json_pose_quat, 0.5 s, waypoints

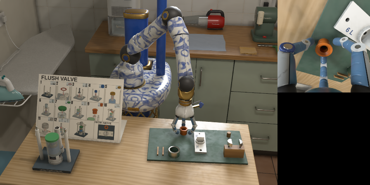R 358 303 32, 1 0 -100, 100 6 1, 50, tips 0 -33 147, 28 16 146, -29 17 147. Base. Camera 1836 309 1102, -85 -13 -51, -14 99 -1
{"arm": {"position": [0.358, 0.303, 0.032], "rotation": [0.002, 0.687, 0.726, 0.004], "gripper": 0.050, "thumb": [0.000, -0.033, 0.147], "index": [0.028, 0.016, 0.146], "middle": [-0.029, 0.017, 0.147]}, "base": [0.000, 0.000, 0.000]}

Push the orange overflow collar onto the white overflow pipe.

{"arm": {"position": [0.358, 0.302, 0.026], "rotation": [0.002, 0.687, 0.726, 0.005], "index": [0.029, 0.017, 0.146]}}
